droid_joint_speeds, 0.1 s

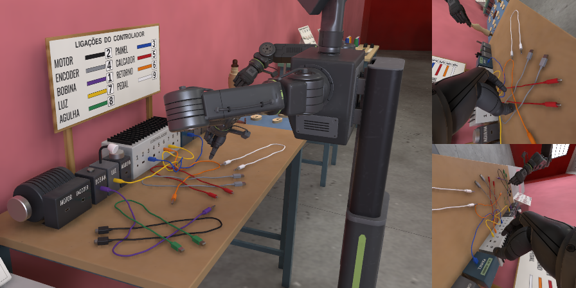R joints 82 94 -83 108 129 -55 -106, 452 -369 242, 57 5 -82, -9 100 0, 18, tips 12 18 105, 13 60 105, 6 37 62, -9 34 55, -18 33 49. L joints 88 50 -110 142 33 -52 31, 376 65 142, 35 10 -93, -29 96 -1, 18, tips 13 -18 105, 13 -60 105, 5 -37 62, -8 -34 55, -18 -32 50. Torso joints 780. Base. Camera -156 1332 652, 36 -87 -33, -92 -39 2

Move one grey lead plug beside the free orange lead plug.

[0.00, 0.00, 0.00, 0.00, 0.00, 0.00, 0.00, 0.78, 0.000, 0.000, 0.000, 0.000, 0.000, 0.000, 0.000, 0.000, 0.000, 0.000, 0.000, 0.000, 0.000, 0.000, 0.000, -0.36, -0.92, 0.17, -0.33, -0.13, -0.65, 0.62, 0.78, 0.000, 0.000, 0.000, 0.000, 0.000, 0.000, 0.000, 0.000, 0.000, 0.000, 0.000, 0.000, 0.000, 0.000, 0.000, 0.000, 0.000, 0.000, 0.00]
